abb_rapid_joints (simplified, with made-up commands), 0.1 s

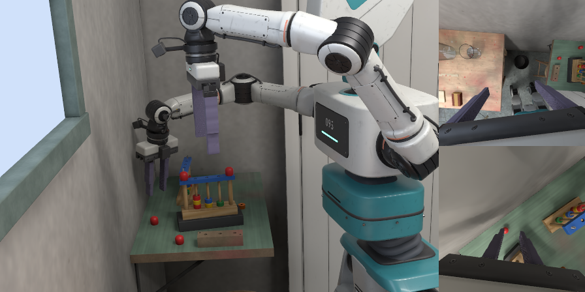R joints 98 56 -103 78 -95 83 -100, 549 -440 111, 10 -16 -98, -84 -54 0, 42. L joints 144 13 -126 65 -36 99 -141, 474 121 415, 0 0 -100, 0 -100 0, 128. Torso joints 384. Base. Camera 674 1291 750, -18 -94 -28, -98 21 -6
T_ROB_R: MoveAbsJ [98.2,56.2,-103.2,77.9,-94.7,82.9,-100.4], v10, fine, tool0;
T_ROB_R: g_MoveTo 42.2;
T_ROB_L: MoveAbsJ [144.2,13.3,-125.6,65.3,-36.3,99.1,-140.9], v10, fine, tool0;
T_ROB_L: g_MoveTo 128.0;
Set_torso [384.4];
Set_base [0.0,0.0,0.0];

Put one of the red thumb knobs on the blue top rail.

T_ROB_R: MoveAbsJ [94.4,53.5,-103.8,77.7,-96.9,77.6,-102.9], v300, fine, tool0;
Set_base [-0.1,0.0,0.0];
